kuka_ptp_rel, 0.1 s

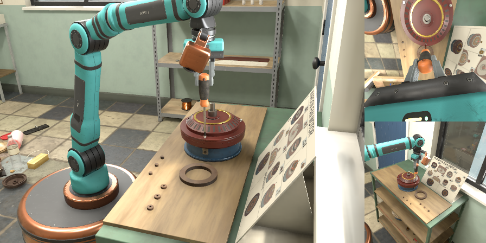R joints 28 10 69 0 100 53, 669 -317 285, 0 0 -100, 99 16 0, 31. Base. Camera 832 -1323 620, -21 89 -41, 98 21 -4

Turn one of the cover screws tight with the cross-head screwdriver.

PTP_REL {A1 -0.05, A2 0.13, A3 -0.16, A4 -0.03, A5 0.01, A6 11.73}
GRIP(0.0)
